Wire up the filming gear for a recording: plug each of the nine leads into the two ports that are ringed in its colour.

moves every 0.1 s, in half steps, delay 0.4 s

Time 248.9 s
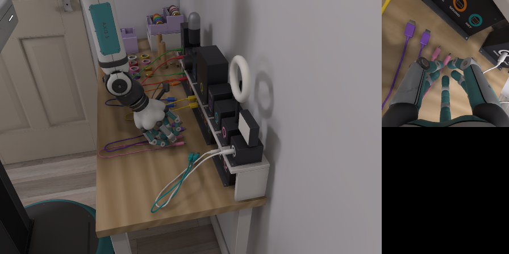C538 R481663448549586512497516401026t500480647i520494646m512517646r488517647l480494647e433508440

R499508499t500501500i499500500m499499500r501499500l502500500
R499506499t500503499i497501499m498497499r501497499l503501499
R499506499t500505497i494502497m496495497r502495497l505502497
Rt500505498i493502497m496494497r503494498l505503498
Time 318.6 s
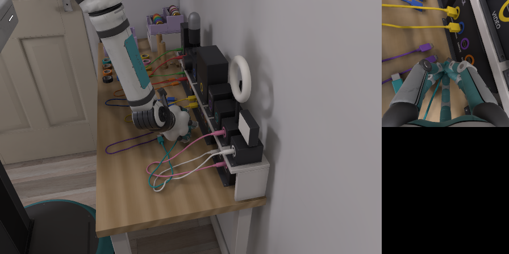C538 R493662459535566567575524438011t500486645i511496644m507510645r493512645l487494645e437525424

Rr500496499
Rt500502499m499498499
Rt500502499m499498499
Ri498501499l503503498
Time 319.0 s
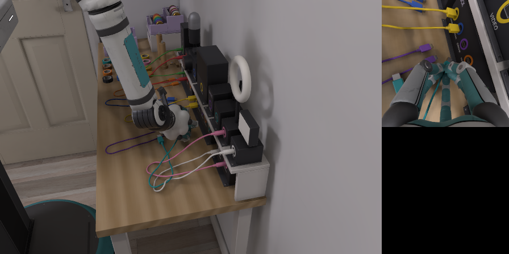C538 R493662459535566567575524438009t500487645i509497644m506510644r494511645l489494645e437525424

Rt500502499m498497499r502495498l504503498
Rm499498498r501496498l503503498
Ri499501499
hold
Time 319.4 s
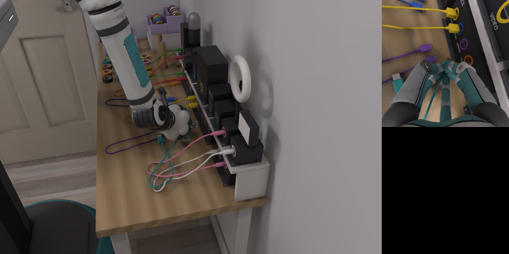C538 R493662459535566567575524438009t500487646i510497645m507510645r494511646l488494646e437525424

R497494497500508500500m499498499
R494490495499522501500
R494488492499530501500
R494486492499532501500
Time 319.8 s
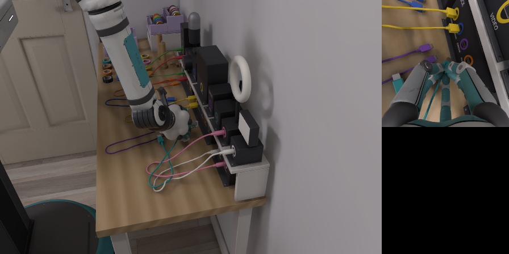C538 R493662459535566567575524438009t500487646i510497645m507510645r494511646l488494646e437525424

R495486493499532501500
R495486493499532501500
R497488492499532501500
R500486492499532501500
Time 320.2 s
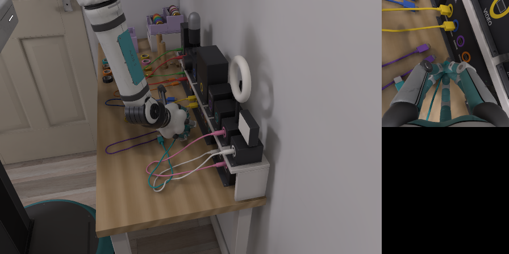C538 R493660458545566560563524426010t500487646i510497645m507510645r494511646l488494646e436520426

R501488493497532503500
R503488494496532502500
R504490496497532500500
R510490495499532501500
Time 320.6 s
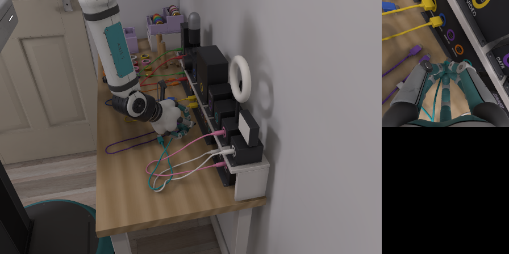C538 R493658456557568547543524413009t500487645i510497645m507510645r494511646l488494646e435515430

R513494498499532501500
R513498501499532501500
R511500502499526501500
R513498504499516501500
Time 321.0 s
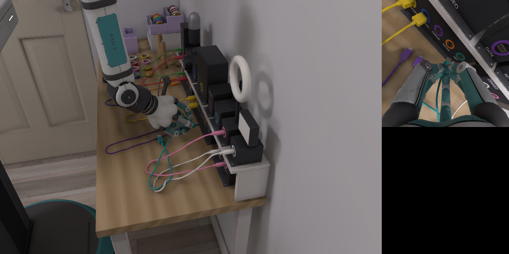C538 R494656454565569531520523405009t500487645i510497645m507510645r494511646l488494646e434512437

R509498502
R503498500499502499500
hold
hold
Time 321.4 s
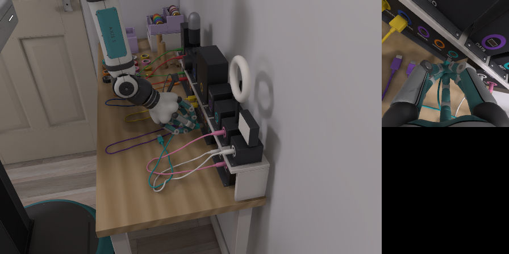C538 R497656454569571516500522403009t500487645i510497645m507510645r494511646l488494646e434511444

hold
hold
hold
R500500497
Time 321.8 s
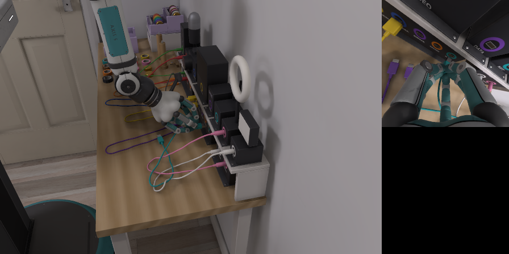C538 R498656454570570514498521402009t500487645i510497645m507510645r494511646l488494646e434511445

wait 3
R503496497501500499500
R507496498503500497500
R507498498
R506502500
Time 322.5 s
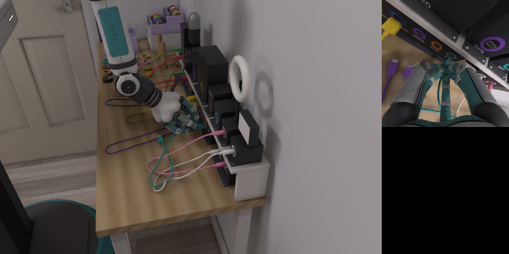C538 R498656454570570514498521402009t500487645i510497645m507510645r494511646l488494646e435512444

R504502498
R503502497
R503502497
R503502500
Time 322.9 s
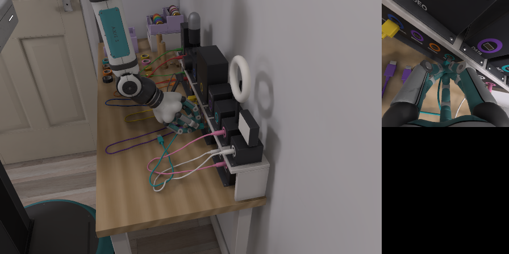C538 R500656454570569515498523403009t500487645i510497645m507510645r494511646l488494646e435512444

R503500500
R503498500
R503498500501500496500
R504496501501500490500
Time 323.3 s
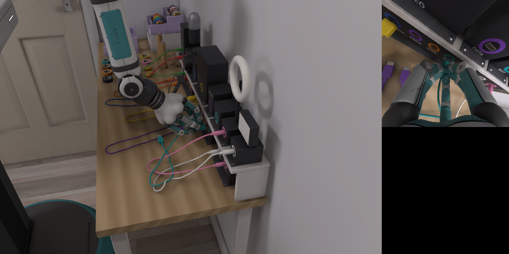C538 R501657454570569515498523403009t500487645i510497645m507510645r494511646l488494646e435514444

R504498501502500486500
R504500501503500484500i498501499m498498499
R506498500505500483500i497501499m498497499r502495498l505503498
R507498501503500484500t500503499i496501498m497496498r503494497l506503497
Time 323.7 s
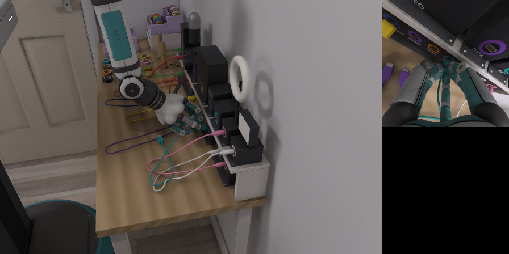C538 R502657454572567515499523403010t500487645i510497645m507510645r494511646l487495646e436515444

Rt500503498m497495497r504493496l507503496
R504496498501500496500
Ri496501497
Rt500503499i496501498
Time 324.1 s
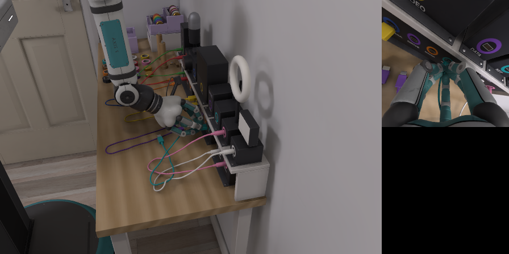C538 R502657454579559517502525403009t500487645i509497645m507510645r493512646l487495646e437519443

R499498499500500500500
hold
Rr503494497l506504497
hold
hold
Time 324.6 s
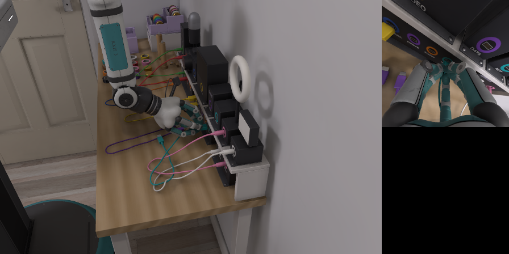C538 R502657454580558517502525403008t500488645i509497644m506509645r494511646l488494646e437520443

R504498501501500496500i496502498
R507498501501500493500
R507496501502500489500
R507496501503500484500
R507498501504500487500
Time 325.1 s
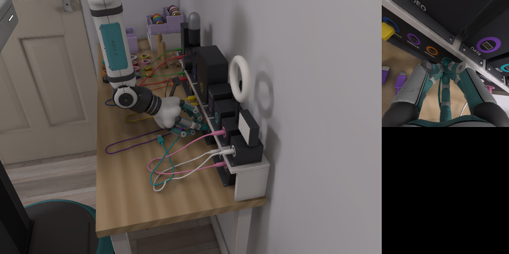C538 R502657454580557517502526403008t500488645i509497645m507509645r494511646l488494646e437520443

R508496500501500493500
hold
hold
R503496500501500496500
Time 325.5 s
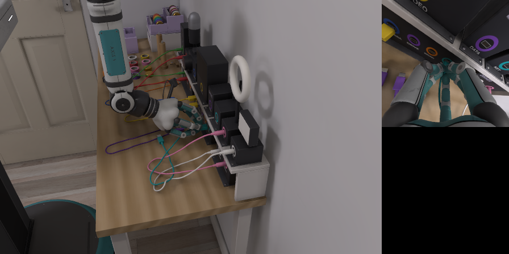C538 R502657454584551518504527404008t500488645i509497645m506509645r494511646l488495646e438524443

R499496499502500491500t500501500i499501499m499498499r502495498l504503498
R496500499502498489500t500496501i505498501m502503501r498501500l498501500
R496502499502498489500i506498502m503503502r497502501
R496504499502500489500t500494500i508497501m504506501r495504500l494499500
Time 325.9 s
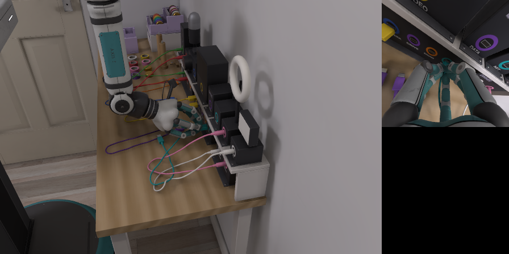C538 R502657454584551518504527404008t500488645i509497645m506509645r494511646l488495646e438524443

R496508499502500489500t500498500i504499501m502502500r496502500l496500500
R497514500502498489500t500496501i505499501m503504500r495504500l493499501
R500514500502498489500t500495500i505499500m503504500r494506500
R504510498502500491500t500496500r495506500
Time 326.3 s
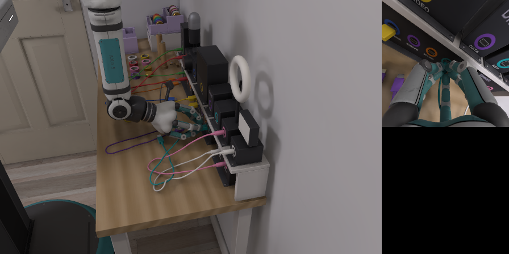C538 R502657454588543519507528404016t500484646i515495646m509513647r492513646l485494646e439529442

R506506500t500499500i501500500m500501500r497503500l501500500
R511502502r499501501
R516500503t500501500r500501500
R511498502t500504500i496501500m498497500r503497500l504501500
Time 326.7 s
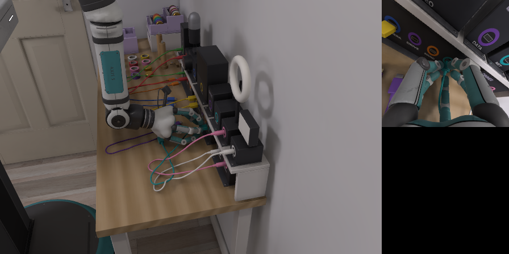C538 R502660454591536521510529405028t500478646i520494646m512517646r486519646l479493647e440536441

R504498501t500504500
Rr503496500
R499498499r503496500
Rt500502500i498501500m499498500r503496500l502501500
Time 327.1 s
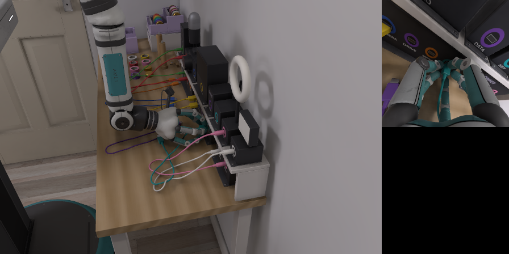C538 R505661455591535521510529405027t500480647i519494647m511516646r485520646l481494647e440537442

Rt500503500i497501500m498497500r503496500l503501500
Rt500501499i498500499m500499499r501499499l502501499
Rt500511494i484505490m491487491r509487491l516505490
Rt500520488i473509481m484478482r516478482l527509481
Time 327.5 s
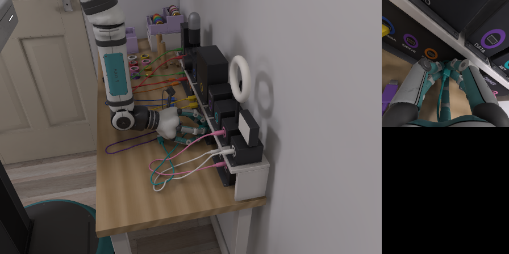C538 R505661455591535521510529405019t500483647i516495647m510514646r489515647l484495647e440537442

Rt500522486i469510477m482475478r518476479l530509477
Rt500525482i465511470m479471471r520474473l533510471
Rt500528478i461512464m477468466r521471468l536511466
Rt500531475i458513459m476466460r523469463l539512460
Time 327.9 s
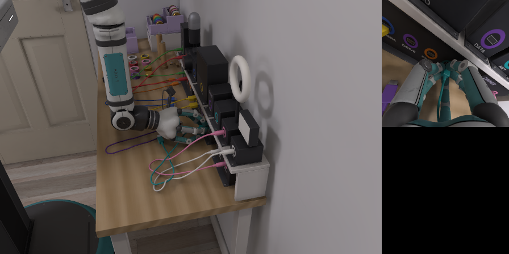C538 R506660455591535521510529405011t500487645i514496646m508512645r492510644l488497645e440537442

hold
Rm476466461l538511461
R494502497
R490502496
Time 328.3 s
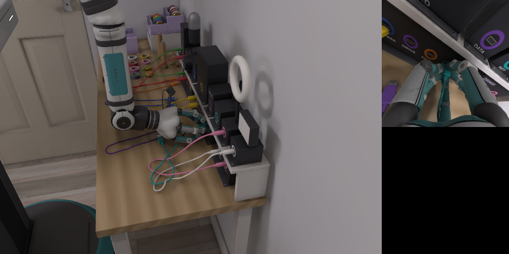C538 R506660455591535521510529405009t500487645i514496645m507511645r493508643l490497644e440537442

R487502496
R483502495
R481502494
R486498495t500528478i461512463m477467465r521472468l536511465
R482490490t500524483i466510472m481472473r518476476l531509474
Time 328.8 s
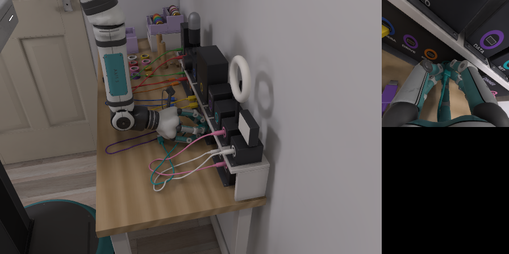C538 R505660455592535521511529405008t500487645i514496645m507511645r493508643l490497644e440537442

R476484481t500522485i468510475m482474476r517478479l529509477
R473478473i468510474r517478478l529509476
R476468467
R484458458
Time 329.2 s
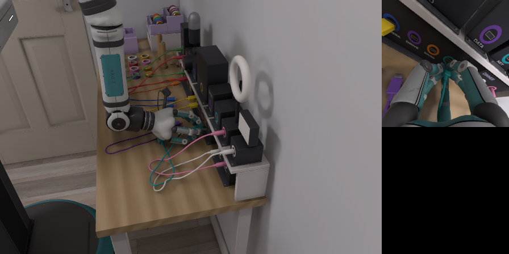C538 R501660454591535521510529405009t500487645i514496646m507511645r493508643l490497644e440536440

R495450452501500499500
R502448450502500491500
R504450450503500484500
R509454454503500484500
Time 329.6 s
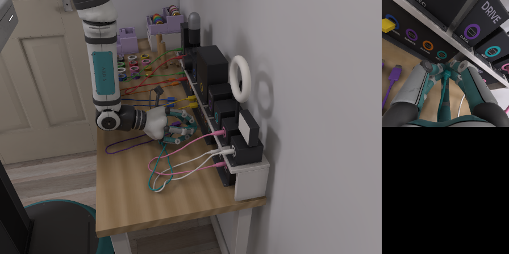C538 R496654446591535520510529405009t500487645i514496646m507511645r493508643l490497644e439530433

R515458462503500484500
R526468480
R531478496501500496500
R530488506
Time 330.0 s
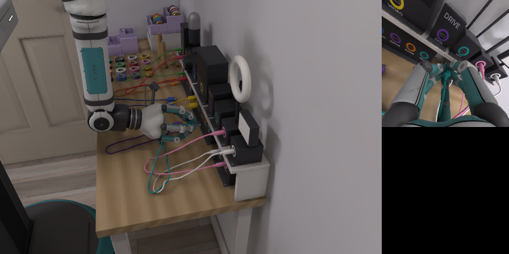C538 R498643436594527521512530405009t500487645i514496646m507511645r493508643l490497644e436524423

R523496504
R511498502
hold
hold
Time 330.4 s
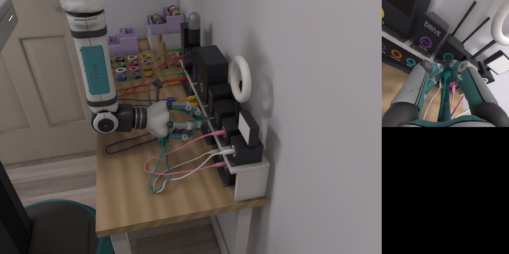C538 R504638434595522521514531406009t500487645i514496646m507511645r493508643l490497644e435522422

hold
hold
R503498503
R509498505
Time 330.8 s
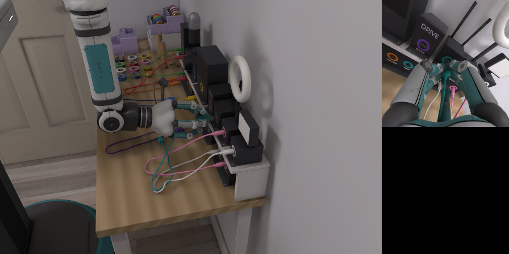C538 R506638434595522521514531406009t500487645i514496646m507511645r493508643l490497644e436522423

R507498504
R504498501
R506498500
R507498501
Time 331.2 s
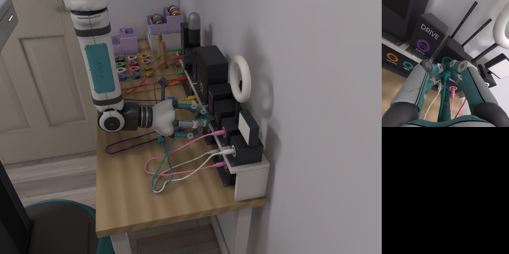C538 R507638434595522521514531406009t500487645i514496646m507511645r493508643l490497644e436523423

R506498503
R506498503
R509498502t500524483i466511471m481472473r518476476l531509473
R511498502t500527480i463512466m479469468r520474471l534510469
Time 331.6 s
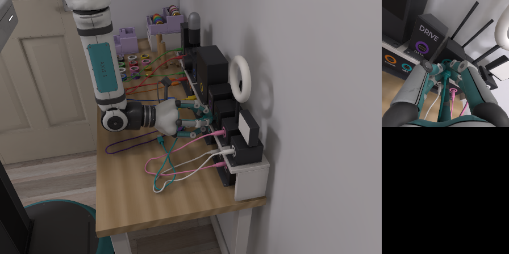C538 R509638435595522521514531406009t500487645i514496646m507511645r493508643l490497644e436523424

R514498502t500529476i460512461m477467463r522471466l537511463
R514498502t500531475i459513459m476466461r523470464l538512461
R516498503t500530475
R519500503
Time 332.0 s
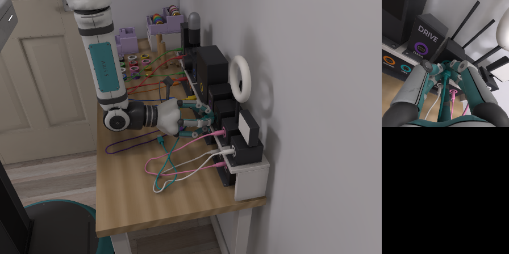C538 R510638435595522521514531406009t500487645i514496646m507511645r493508643l490497644e436523425

hold
R516498503
hold
hold
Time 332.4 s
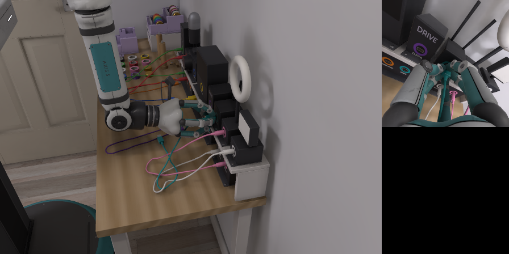C538 R511638435595522521514531406008t500488644i514497645m507512645r493508643l490498644e436524425

hold
R516498503
R519498503
R519498503
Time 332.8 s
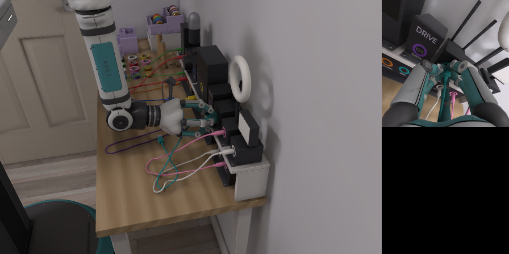C538 R511638436595522521514531406008t500488644i514497645m507512645r493508643l490498644e436524425

hold
hold
R507498501t500527479i462511465m478468466r521472469l535510467
R500498500t500515490i475507482m487479483r513484485l521506484
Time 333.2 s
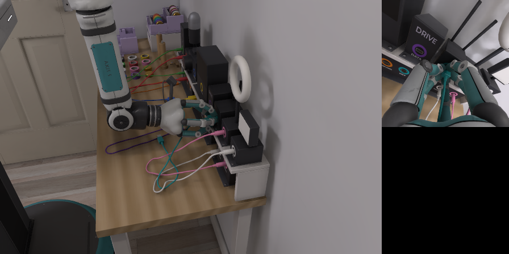C538 R512638436595522521514531406008t500488644i514497645m507512645r493508643l490498644e436524425

R499498499t500497500i498500498m501498498r499502500l498499499
R499498499t500494502i503498501m504503502r496506503l493497502
R493496499499500504500t500491502i507497501m506506502r494510504l489496503
R486494498498500509500t500488502i510496501m508509502r493513503l486495503
R477486496498500514500t500493501m505507501r495508502l492497502
